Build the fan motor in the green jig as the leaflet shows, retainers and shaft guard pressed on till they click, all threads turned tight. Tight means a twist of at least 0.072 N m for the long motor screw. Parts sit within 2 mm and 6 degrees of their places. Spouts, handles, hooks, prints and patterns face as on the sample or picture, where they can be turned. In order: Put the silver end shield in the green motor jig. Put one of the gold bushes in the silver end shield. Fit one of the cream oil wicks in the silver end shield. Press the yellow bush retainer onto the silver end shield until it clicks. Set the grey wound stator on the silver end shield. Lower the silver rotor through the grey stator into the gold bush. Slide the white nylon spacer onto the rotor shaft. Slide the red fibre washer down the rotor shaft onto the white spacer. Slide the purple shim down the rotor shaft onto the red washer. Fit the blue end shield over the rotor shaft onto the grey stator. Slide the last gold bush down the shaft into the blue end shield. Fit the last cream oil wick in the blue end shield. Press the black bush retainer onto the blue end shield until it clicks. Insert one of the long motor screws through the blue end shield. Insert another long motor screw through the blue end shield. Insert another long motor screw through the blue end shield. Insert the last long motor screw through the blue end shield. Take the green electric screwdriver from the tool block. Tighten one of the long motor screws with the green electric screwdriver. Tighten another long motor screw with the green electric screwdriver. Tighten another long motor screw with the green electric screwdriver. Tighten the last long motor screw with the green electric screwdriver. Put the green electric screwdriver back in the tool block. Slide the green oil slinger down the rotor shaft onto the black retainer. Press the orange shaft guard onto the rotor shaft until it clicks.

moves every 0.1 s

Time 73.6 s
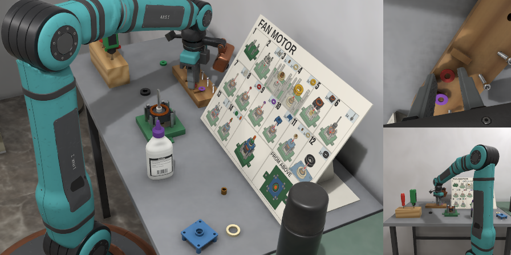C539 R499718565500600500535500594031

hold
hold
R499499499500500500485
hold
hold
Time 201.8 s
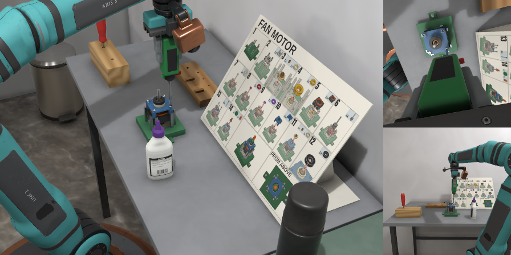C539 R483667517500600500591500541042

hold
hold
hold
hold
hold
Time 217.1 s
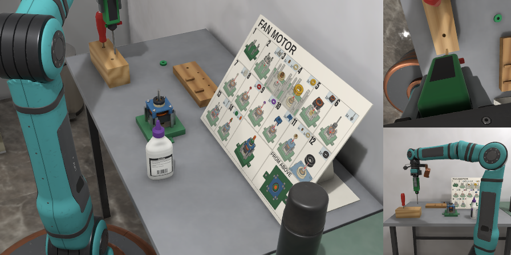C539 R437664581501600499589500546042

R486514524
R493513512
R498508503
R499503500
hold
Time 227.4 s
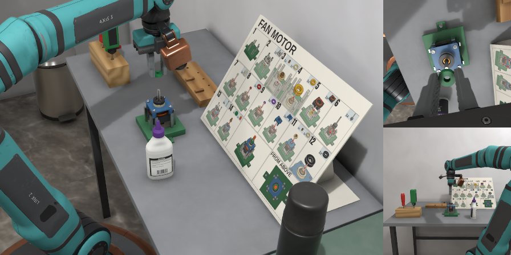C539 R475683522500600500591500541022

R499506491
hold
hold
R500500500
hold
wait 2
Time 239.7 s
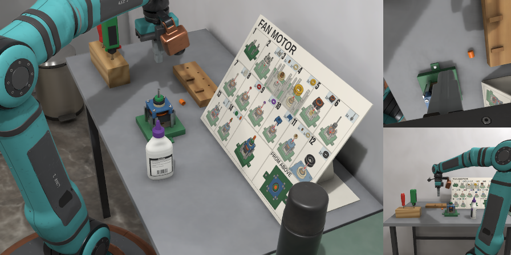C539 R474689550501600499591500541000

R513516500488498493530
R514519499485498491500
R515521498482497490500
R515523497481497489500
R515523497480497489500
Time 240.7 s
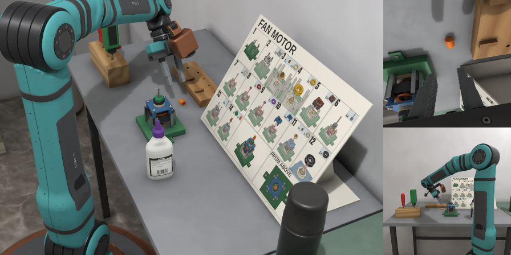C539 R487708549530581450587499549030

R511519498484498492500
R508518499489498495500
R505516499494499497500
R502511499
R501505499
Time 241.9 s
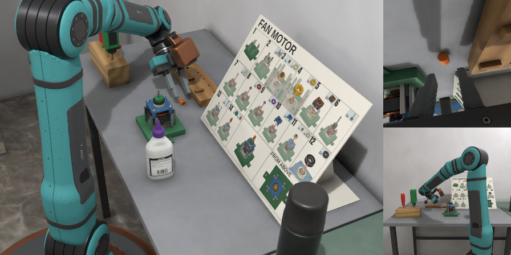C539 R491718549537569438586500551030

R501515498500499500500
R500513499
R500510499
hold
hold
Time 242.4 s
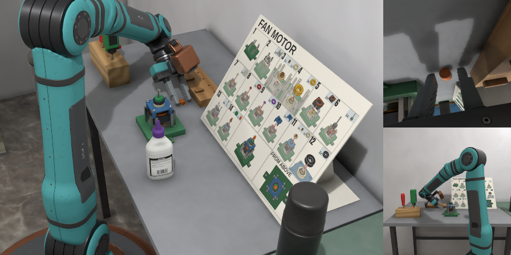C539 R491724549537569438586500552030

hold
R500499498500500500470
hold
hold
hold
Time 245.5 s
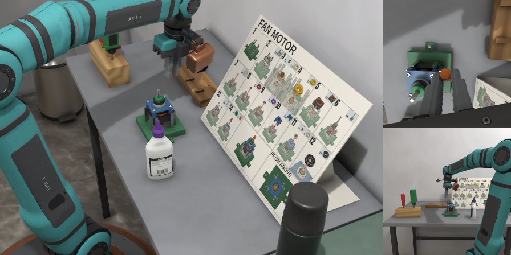C539 R483691536486599507579507561014

R491482484518498513500
R491483483517498513500
R491484482518498513500
R491485482518498512500
R491486481518499512500
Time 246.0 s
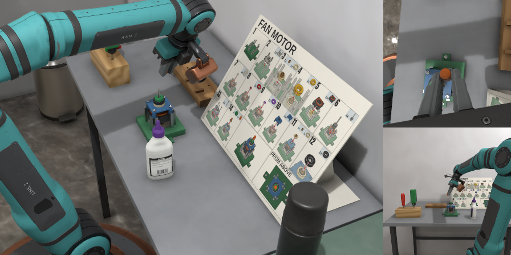C539 R480685530468590530576505565014

R491489480517499511500
R492495480516499510500
R492502481513499509500
R494510486509499506500
R497514492
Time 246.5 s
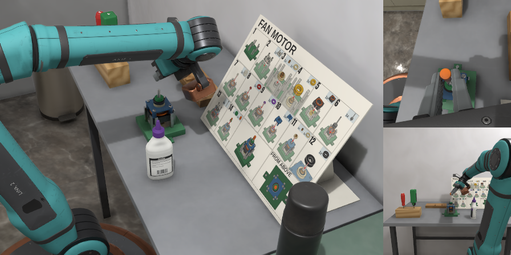C539 R476683521455574550575500567014

R499511497
R499505499
R499500499500500500500
R499499499
hold
hold
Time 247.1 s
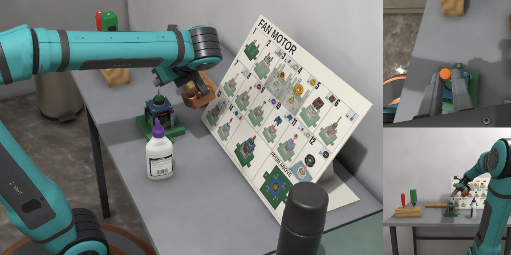C539 R476686520454572551574500567014

hold
R499506500
R498512500
R498516500
R499515500
R499513500
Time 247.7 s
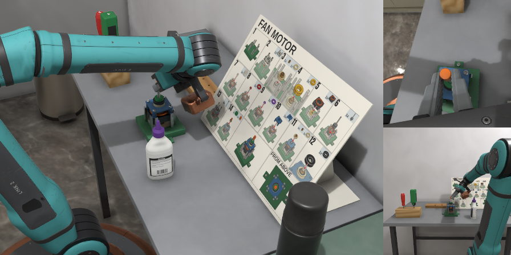C539 R475691520453572551574500567014

R500510499
R499506499
hold
hold
hold
R499502499
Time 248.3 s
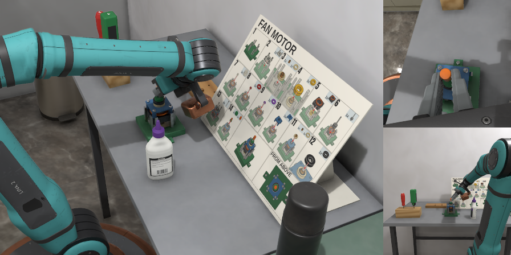C539 R475694520454572551574500567014

R500505499
R500507499
R500507500
R499509500
R499511500
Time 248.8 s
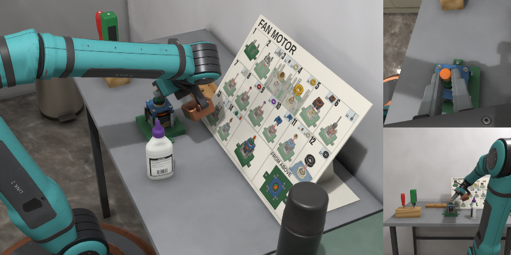C539 R476695520453571552574499567014

hold
R499511500
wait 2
R499513500
R499515500
R499516501
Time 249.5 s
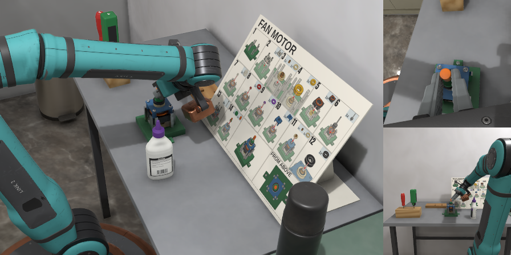C539 R476696520453570553574499567014

R498517501
hold
hold
R498513501
R499508501
R499504500
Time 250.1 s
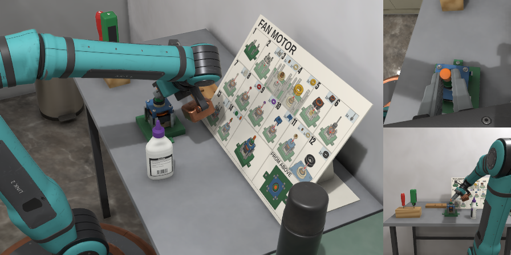C539 R476696520453571553574499567014

R499500500498500499510
R499499500
R499499500499500499500
hold
hold
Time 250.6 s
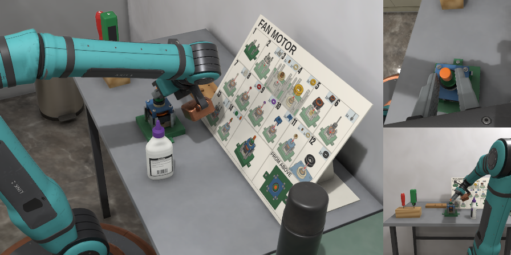C539 R475696520453572552574500567024

hold
R499492499
R499484499
R498475500498500498500
R496469501495500496500
R494467502491500492500
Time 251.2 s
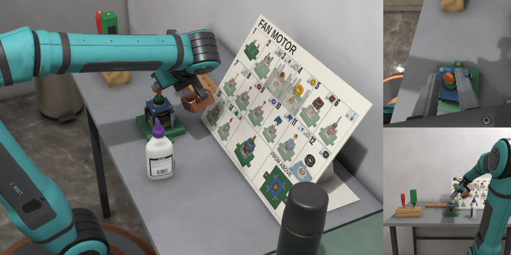C539 R475690521454573551574500567024

R493468502488500489536
R493469502487500487500
R493470502486500486500
R493473502487500487500
R493476502489500489500
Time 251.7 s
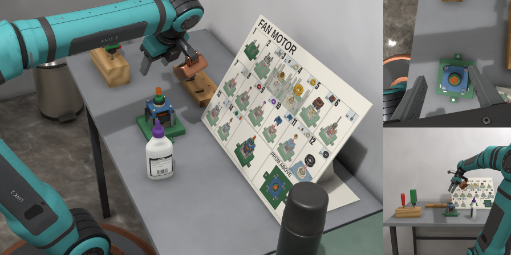C539 R472675522470590533574500567060

R494481501492500493500
R494485501495500495500
R496490501497500498500
hold
hold
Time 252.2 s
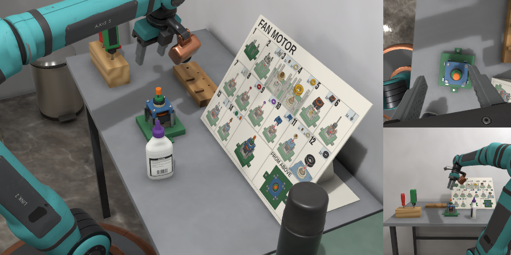C539 R470670523477594525574500567060

hold
hold
hold
hold
R499500500
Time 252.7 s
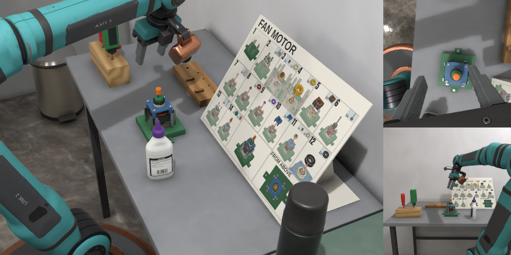C539 R470670523477594525574500567060

hold
hold
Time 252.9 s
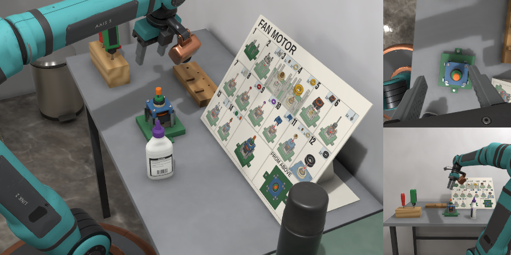C539 R470670523477594525574500567060

hold
hold
hold
hold
hold
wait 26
done
